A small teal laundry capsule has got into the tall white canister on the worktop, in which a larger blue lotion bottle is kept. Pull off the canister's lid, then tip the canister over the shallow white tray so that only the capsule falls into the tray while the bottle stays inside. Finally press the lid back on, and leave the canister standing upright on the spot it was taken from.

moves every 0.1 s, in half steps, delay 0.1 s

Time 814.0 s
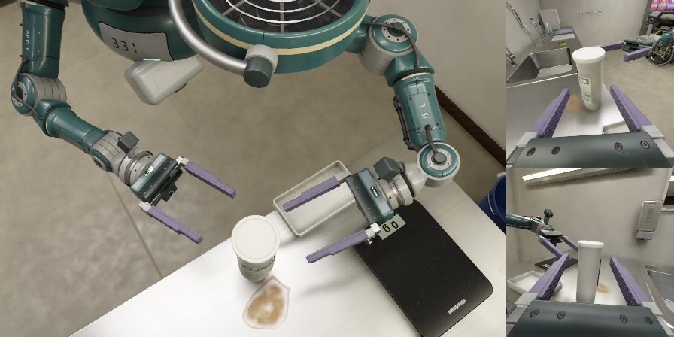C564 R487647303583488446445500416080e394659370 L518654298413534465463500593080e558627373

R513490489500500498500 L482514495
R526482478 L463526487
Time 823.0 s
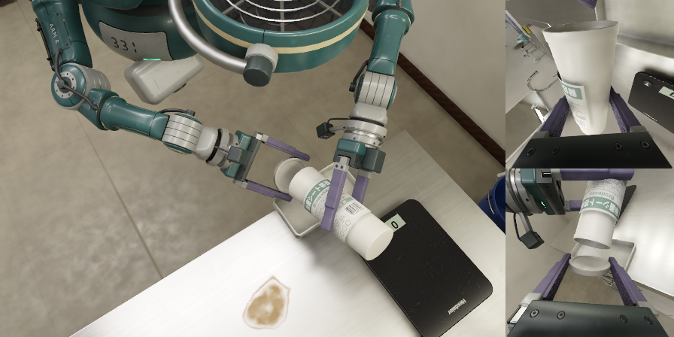C564 R523671331586549488461550423073e422645363 L536658301476544414568571517062e562624406

L491468509477502484500
L491470511477500482500
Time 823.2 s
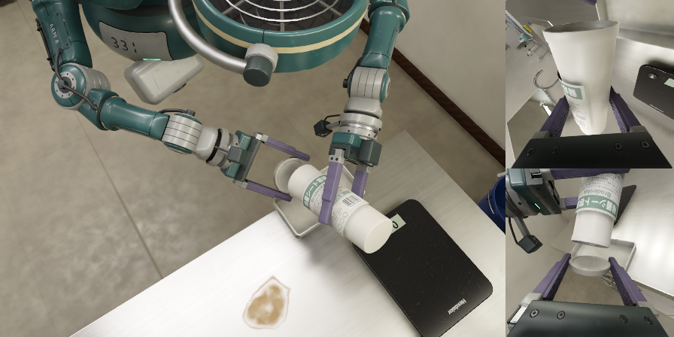C564 R523671331586549488461550423073e422645363 L535654302478537410573568510062e561626410

L491470513477500482500
L491474511479500484500
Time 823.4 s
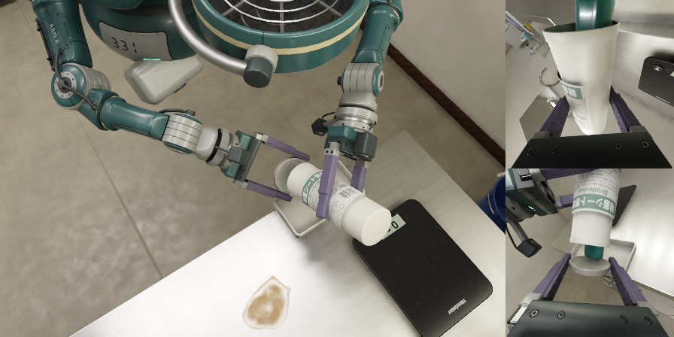C564 R523671331586549488461550423073e422645363 L534651304481530407577563505062e559630413

L491480509485500489500
hold
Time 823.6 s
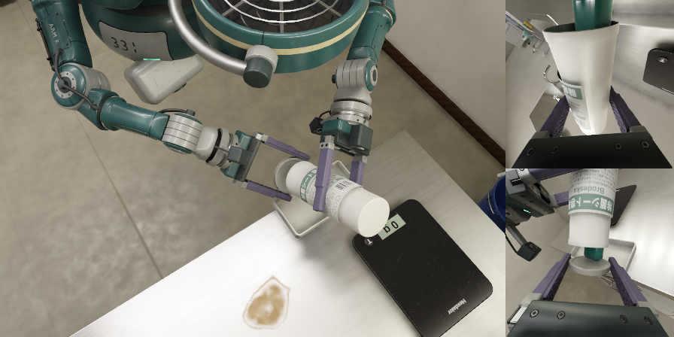C564 R523671331586549488461550423073e422645363 L533648305482526405580560501062e558634415

L498498502498500498500
L500500500
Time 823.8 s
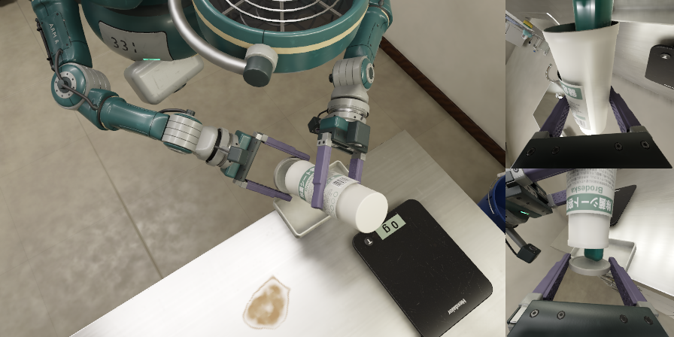C564 R523671331586549488461550423073e422645363 L533648305482525405581559500062e558634416

hold
hold
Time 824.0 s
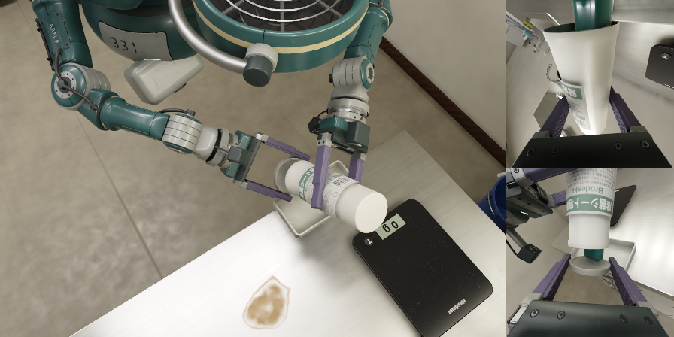C564 R523671331586549488461550423073e422645363 L533648305482525405581559500062e558634416

L504508494505500506500
R502500498 L509518489513500511500
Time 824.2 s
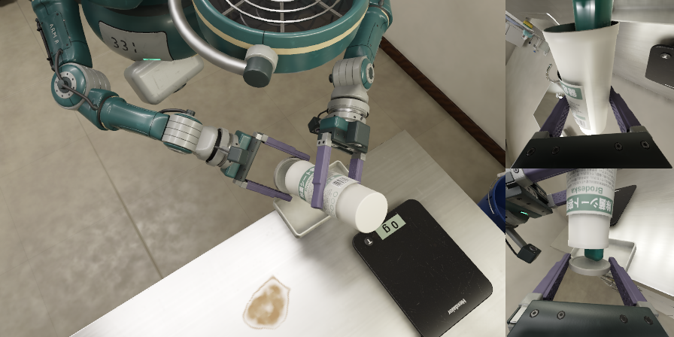C564 R523671331586549488461550423073e422645363 L533649305482526405580560501062e558634415

L513526483523500516500
R502498498 L516532481527500518500
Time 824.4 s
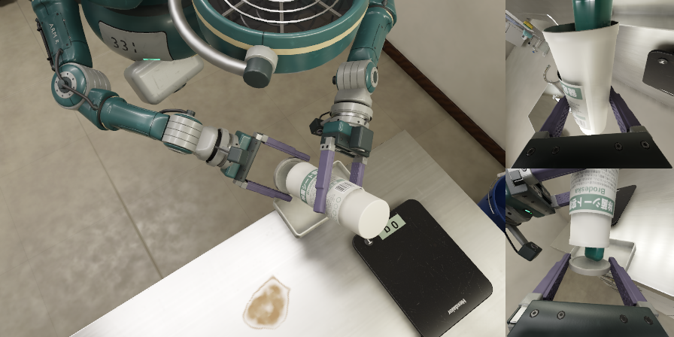C564 R523671330586549488461550423073e422645363 L534651303481529406578563504062e559632414

R502498496 L516538481528500522500
Re500492496 L513540483528500522500e509456459
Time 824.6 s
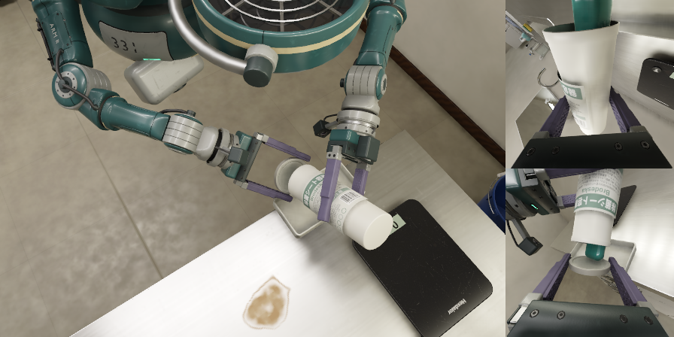C564 R523671330586549488461550423073e422645363 L536654301478537410573568510062e561626410

L511536485526500520500
R500500498 L509532489523500518500
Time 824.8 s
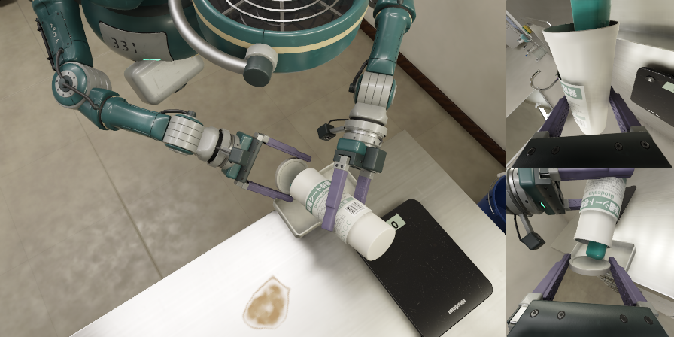C564 R524671330586549488461550423073e423644363 L537659300475544414568572517062e562621406

R500500500 L507522493517500513500
R498500504e494496498 L502514496511500509500
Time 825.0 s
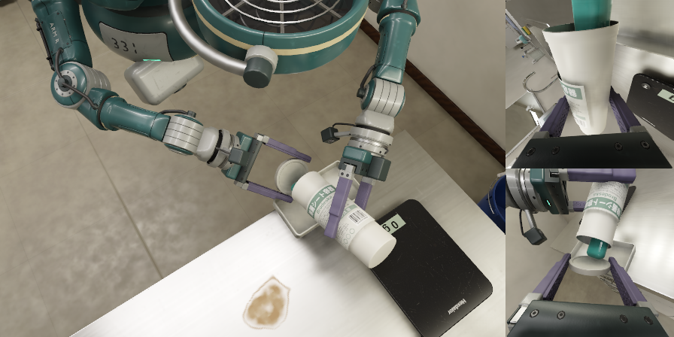C564 R524671330586549488461550423073e423644363 L538662299472549417563574522062e562621403

R493500509e484496495 L502506500506498504500
R489500511 L502502500
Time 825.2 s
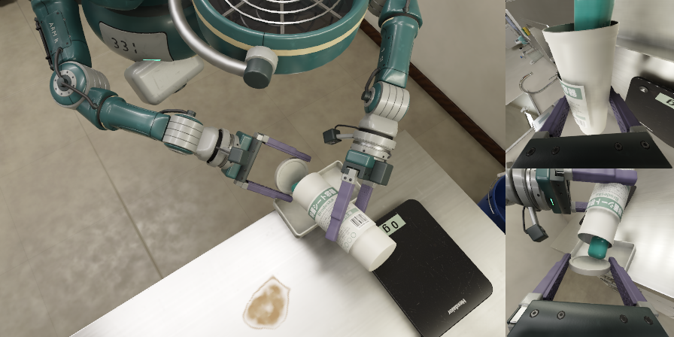C564 R523671330586549488461550423073e422643362 L538663298471551419561575525062e562621401

R491502509 L507500491
R498500506 L514498479
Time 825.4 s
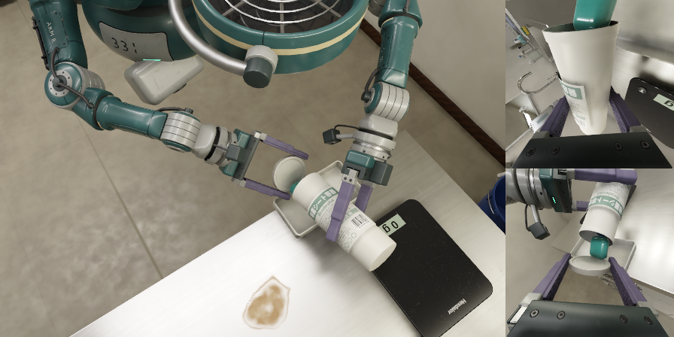C564 R522671331586549488461550423073e420643362 L538663298471551419561575526062e562621401

R500500502 L522498472
L524498472
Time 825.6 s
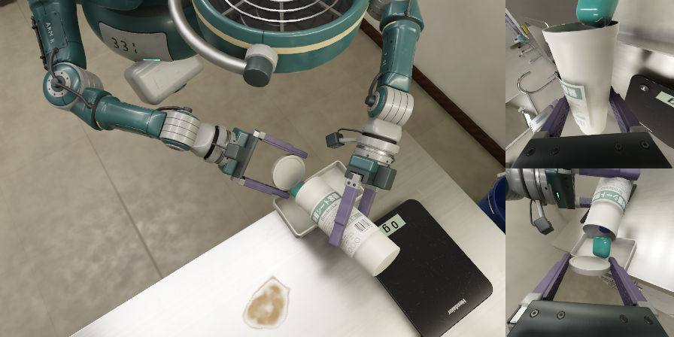C564 R522671332586549488461550423073e419643362 L540663295471551419561575525062e563622398

L516500481
L507500491500500500500
